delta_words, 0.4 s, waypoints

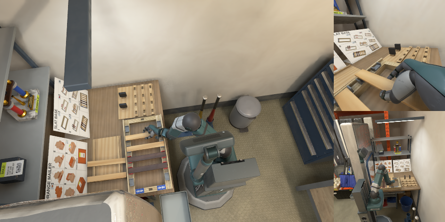R -210 1564 503, -71 64 -31, -37 4 93, 20, tips 15 23 124, 15 72 125, 6 45 63. Base. Camera 1640, -3 91 40, 100 3 0

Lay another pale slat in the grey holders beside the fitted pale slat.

R down 4 tipaway 0 close 15t502519495i503480495m500500500 B501500500
